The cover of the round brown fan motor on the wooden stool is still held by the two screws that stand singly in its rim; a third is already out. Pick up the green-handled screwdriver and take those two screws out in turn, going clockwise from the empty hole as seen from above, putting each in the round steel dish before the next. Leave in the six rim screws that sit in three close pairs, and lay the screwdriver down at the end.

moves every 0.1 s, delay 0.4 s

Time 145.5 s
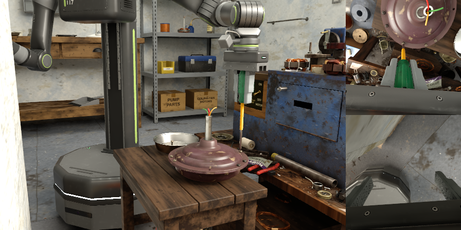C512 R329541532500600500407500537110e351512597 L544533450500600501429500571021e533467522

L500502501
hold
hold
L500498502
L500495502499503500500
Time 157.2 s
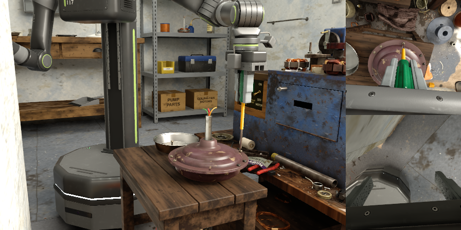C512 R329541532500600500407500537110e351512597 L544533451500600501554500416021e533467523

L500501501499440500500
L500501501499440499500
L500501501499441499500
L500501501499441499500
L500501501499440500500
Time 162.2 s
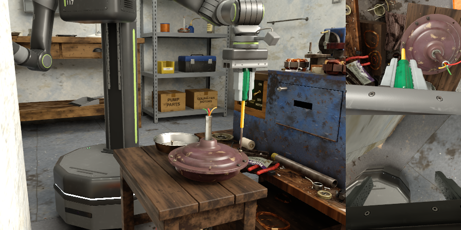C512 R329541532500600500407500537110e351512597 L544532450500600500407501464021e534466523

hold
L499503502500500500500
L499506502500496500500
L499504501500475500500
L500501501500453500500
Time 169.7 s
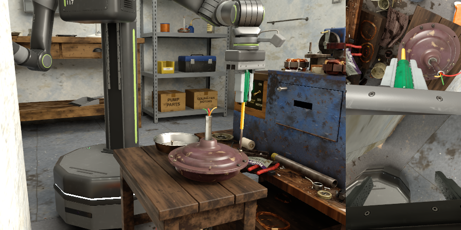C512 R329541532500600500407500537110e351512597 L545533451500600500430500429021e534466523

L500502501500441500500
L500502501500441500500
L500502501499440500500
L500502502499440500500
L500502501499441500500
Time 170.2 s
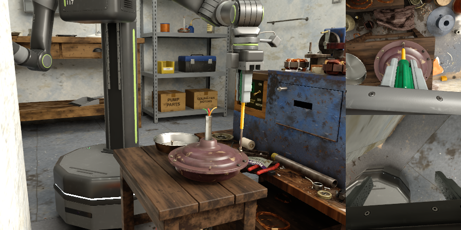C512 R329541532500600500407500537110e351512597 L544533451500600500534500406021e534467523

L499502501499441500500
L499502501499440500500
L500502501499440500500
L500502501499440500500
L500502501499441500500
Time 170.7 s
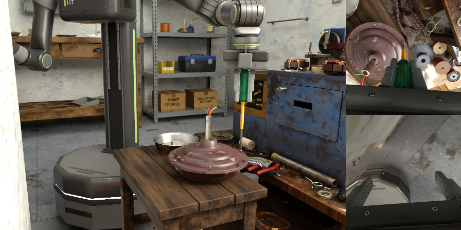C512 R329541532500600500407500537110e351512597 L545533451500600501599500489021e534466523

L500502501499441499500
L500502501499440499500
L500502502499440499500
L500502502499441500500
L500502502499441500500
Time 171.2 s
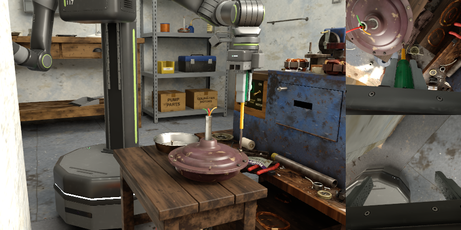C512 R329541532500600500407500537110e351512597 L544533451500600501553499585021e533466522

L500502501499440499500
L500502501499440499500
L500502502499441500500
L500502502499445500500
L500502501499465500500
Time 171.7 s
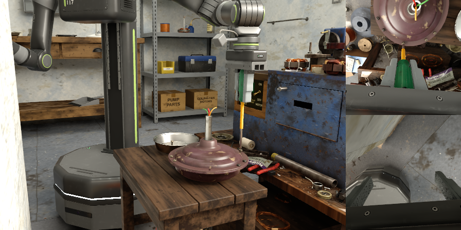C512 R329541532500600500407500537110e351512597 L544533451500600500447500585021e534466523

hold
hold
hold
L500498502
L500495502500503499500
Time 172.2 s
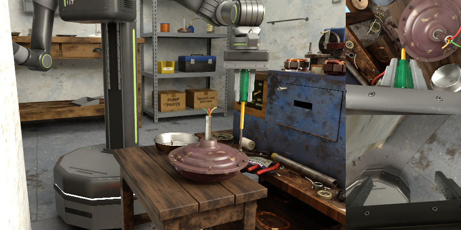C512 R329541532500600500407500537110e351512597 L545533451500600500401500515021e534466523

L500494501500524500500
L499495501500547500500
L499498502500556500500
L500499502500558500500
L500499502500558500500
L499498501500558500500
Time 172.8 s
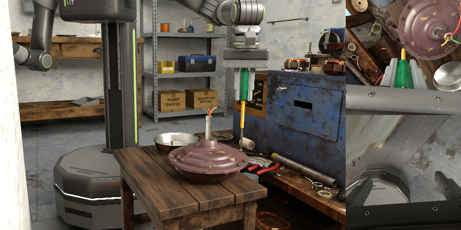C512 R329541532500600500407500537110e351512597 L545532451500600500405500530021e534466523

L499498501500559500500
L499498501500559500500
L500499502500558500500
L500499502500558500500
L500499502500559500500
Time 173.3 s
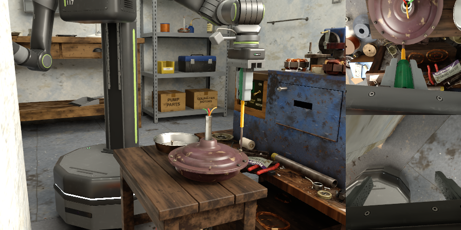C512 R329541532500600500407500537110e351512597 L545532451500600500483500599021e535466523

L499498501500559500500
L499498501500558500500
L499498502500558500500
L500499502500559500500
L500499501500559499500
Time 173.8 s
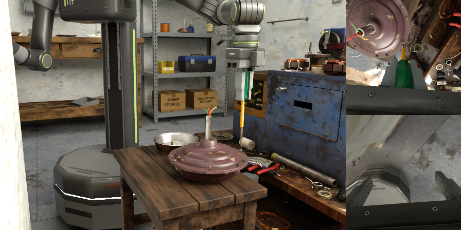C512 R329541532500600500407500537110e351512597 L545532451500600500581500558021e535466523

L499498501499558500500
L499498502500558500500
L500498502500559500500
L499499501500559500500
L500499501499558500500
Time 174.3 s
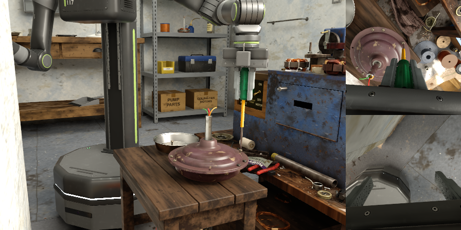C512 R329541532500600500407500537110e351512597 L545532451500600500588500452021e534466523

L500499502499558500500
L500498502500558499500
L499498501500559499500
L499498501500559500500
L499498501500554500500
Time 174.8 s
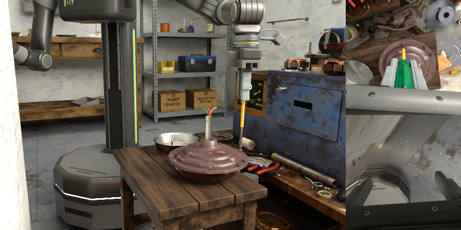C512 R329541532500600500407500537110e351512597 L545532451500600500496500400021e534466523

L500498501500533500500
L499499502500512500500
L499499502
hold
L500499501
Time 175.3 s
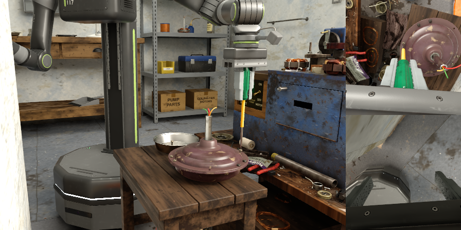C512 R329541532500600500407500537110e351512597 L545531451501600500409501458021e535466523

L500502501
L499504502500496500500
L499503502500476500500
L500501502499453500500
L500501502499443500500
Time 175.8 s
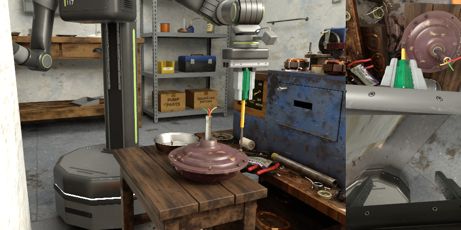C512 R329541532500600500407500537110e351512597 L545532451501600500405501467021e534466523

L500501501500441500500
L499501501500441500500
L499501501499441500500
L500501502499441500500
L500501501499440500500
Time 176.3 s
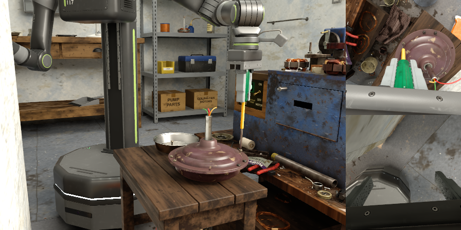C512 R329541532500600500407500537110e351512597 L545533451500600500448500415021e534466523

L499501501499440500500
L499501501499441500500
L500501501499441500500
L500501501499441500500
L500501501499441500500
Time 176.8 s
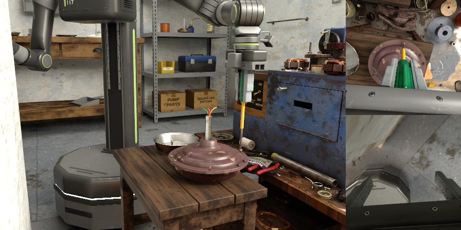C512 R329541532500600500407500537110e351512597 L545533451500600500554500416021e534466523

L500501501499441500500
L500501501499440499500
L500501501499440499500
L500501501499441500500
L500501501499441500500
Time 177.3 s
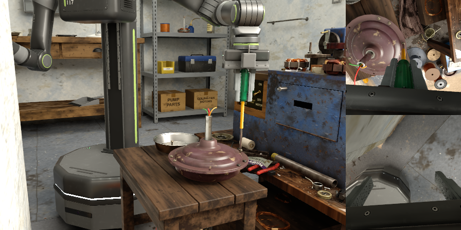C512 R329541532500600500407500537110e351512597 L545533451500600500599500511021e534466523

L500502501499441499500
L500502501499440499500
L500502502499440500500
L500502502499441500500
L500502502499441499500
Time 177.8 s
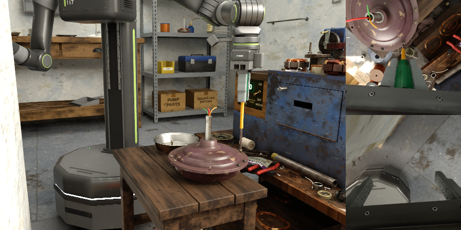C512 R329541532500600500407500537110e351512597 L544533451500600501533499594021e534466523

L500502501499441499500
L500502501499440500500
L500502502499444500500
L500502502499466500500
L500502501500488500500
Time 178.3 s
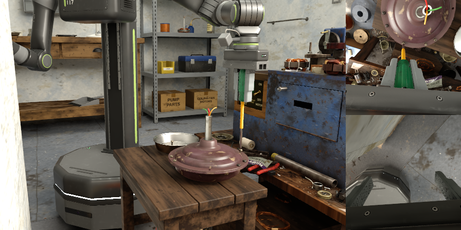C512 R329541532500600500407500537110e351512597 L544532451500600500430500571021e534466523

hold
hold
L499498502
L500495502499504499500
L500495502499524500500
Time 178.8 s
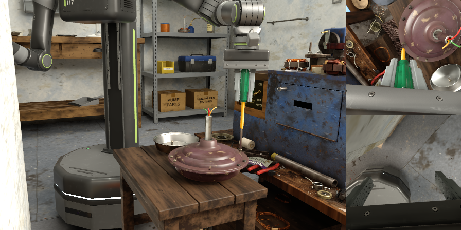C512 R329541532500600500407500537110e351512597 L545532450500600501401500515021e534466523

L499496502500546500500
L499498502500557500500
L499499501500558500500
L500499501500558500500
L500498501500558500500
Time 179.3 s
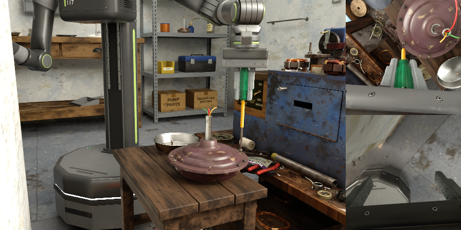C512 R329541532500600500407500537110e351512597 L545532451500600500408500540021e535466523

L499498502500558500500
L499498502500558500500
L500499502500559500500
L500499501500559500500
L499498501500558500500
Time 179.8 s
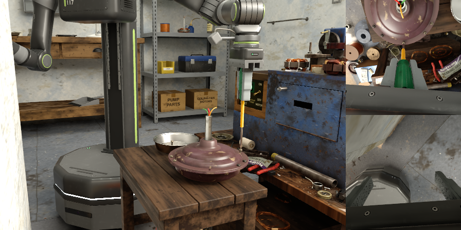C512 R329541532500600500407500537110e351512597 L545532450500600500495500600021e534466523

L499498502500558499500
L500498502500558499500
L500499501500558500500
L499499501500558500500
L499499502500558500500
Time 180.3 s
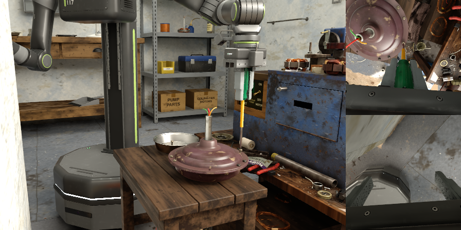C512 R329541532500600500407500537110e351512597 L544531451500600500587500548021e534466523

L500498502500559500500
L500498501500559500500
L499498501500558500500
L499499502500558500500
L500499502500559500500
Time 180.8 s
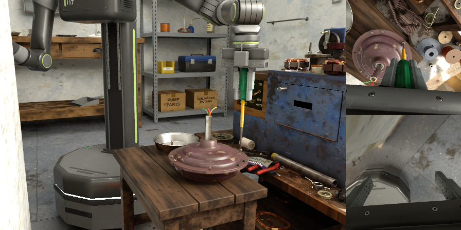C512 R329541532500600500407500537110e351512597 L544532451500600500582500443021e534466523

L500499501499559500500
L499498501499558500500
L499498502500558499500
L500498502500558499500
L499498501500554500500
